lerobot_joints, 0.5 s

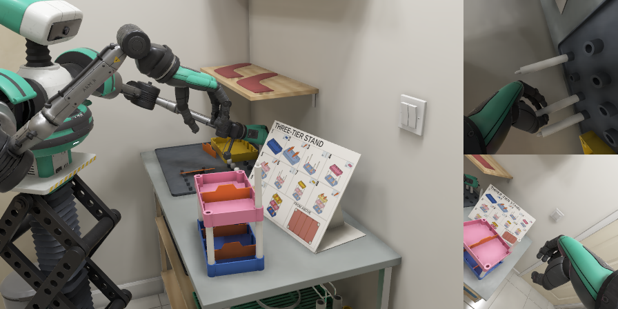R joints 78 53 -40 89 87 -82 -10, 552 -246 443, 12 11 -99, 75 64 16, 29, tips 15 25 124, 21 69 125, 4 69 125, -12 70 122, -28 72 109. L joints 31 65 -46 80 -7 -46 22, 548 604 113, 15 88 -46, -99 17 1, 13, tips 15 -31 124, 24 -59 125, 6 -60 125, -10 -40 63, -21 -39 57. Torso joints 326. Base. Camera 802 -1091 694, -21 91 -34, 98 21 -4
{"right_j1.pos": 78.4, "right_j2.pos": 53.1, "right_j3.pos": -39.8, "right_j4.pos": 89.2, "right_j5.pos": 87.4, "right_j6.pos": -82.4, "right_j7.pos": -9.7, "right_grip.pos": 31, "right_thumb_x.pos": 15.1, "right_thumb_y.pos": 24.8, "right_thumb_z.pos": 124.5, "right_index_x.pos": 20.9, "right_index_y.pos": 69.0, "right_index_z.pos": 125.1, "right_middle_x.pos": 4.1, "right_middle_y.pos": 69.4, "right_middle_z.pos": 124.9, "right_ring_x.pos": -12.4, "right_ring_y.pos": 70.1, "right_ring_z.pos": 121.7, "right_little_x.pos": -27.5, "right_little_y.pos": 72.1, "right_little_z.pos": 109.4, "left_j1.pos": 30.5, "left_j2.pos": 65.1, "left_j3.pos": -46.2, "left_j4.pos": 80.1, "left_j5.pos": -7.4, "left_j6.pos": -45.8, "left_j7.pos": 22.1, "left_grip.pos": 14, "left_thumb_x.pos": 15.1, "left_thumb_y.pos": -31.5, "left_thumb_z.pos": 123.9, "left_index_x.pos": 23.9, "left_index_y.pos": -59.2, "left_index_z.pos": 125.1, "left_middle_x.pos": 5.9, "left_middle_y.pos": -60.2, "left_middle_z.pos": 125.4, "left_ring_x.pos": -10.0, "left_ring_y.pos": -39.9, "left_ring_z.pos": 63.4, "left_little_x.pos": -21.0, "left_little_y.pos": -39.0, "left_little_z.pos": 57.2, "t1.pos": 325.6, "forward.pos": 0.0, "left.pos": 0.0, "turn_left.pos": 0.0}

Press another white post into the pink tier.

{"right_j1.pos": 78.4, "right_j2.pos": 53.1, "right_j3.pos": -39.8, "right_j4.pos": 89.2, "right_j5.pos": 87.4, "right_j6.pos": -82.4, "right_j7.pos": -9.7, "right_grip.pos": 31, "right_thumb_x.pos": 15.1, "right_thumb_y.pos": 24.9, "right_thumb_z.pos": 124.5, "right_index_x.pos": 20.9, "right_index_y.pos": 69.0, "right_index_z.pos": 125.5, "right_middle_x.pos": 4.1, "right_middle_y.pos": 69.0, "right_middle_z.pos": 125.4, "right_ring_x.pos": -12.4, "right_ring_y.pos": 70.0, "right_ring_z.pos": 121.7, "right_little_x.pos": -27.4, "right_little_y.pos": 72.0, "right_little_z.pos": 109.4, "left_j1.pos": 30.7, "left_j2.pos": 65.4, "left_j3.pos": -46.1, "left_j4.pos": 80.6, "left_j5.pos": -6.9, "left_j6.pos": -46.0, "left_j7.pos": 21.7, "left_grip.pos": 0, "left_thumb_x.pos": 15.1, "left_thumb_y.pos": -36.0, "left_thumb_z.pos": 122.5, "left_index_x.pos": 22.9, "left_index_y.pos": -56.2, "left_index_z.pos": 124.1, "left_middle_x.pos": 5.8, "left_middle_y.pos": -57.1, "left_middle_z.pos": 124.4, "left_ring_x.pos": -9.9, "left_ring_y.pos": -41.0, "left_ring_z.pos": 60.2, "left_little_x.pos": -21.1, "left_little_y.pos": -40.3, "left_little_z.pos": 54.3, "t1.pos": 325.6, "forward.pos": 0.0, "left.pos": 0.0, "turn_left.pos": 0.0}
